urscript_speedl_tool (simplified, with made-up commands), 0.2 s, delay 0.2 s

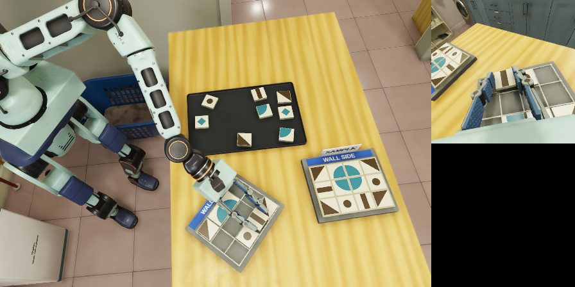R 36 809 172, 67 56 -49, -59 0 -81, 44. Base. Camera 880, -8 90 44, 100 9 0

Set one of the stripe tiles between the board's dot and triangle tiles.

speedl(in_tool([-0.002, 0.001, 0.000, -0.03, 0.00, 0.03]), a=5)
rq_move(188)
set_base([0.000, 0.000, 0.00])
